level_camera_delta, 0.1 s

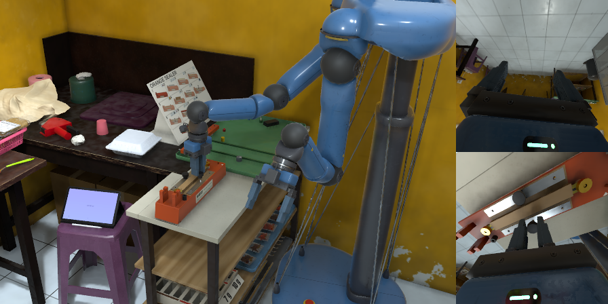R -91 821 1490, 0 100 0, 64 0 77, 23. L 116 734 1104, -35 82 -44, 78 0 -62, 94. Base. Camera 932, 1 45 89, 100 -2 0

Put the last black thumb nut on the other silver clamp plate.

R501502500500500500477 L500500500 B500500500
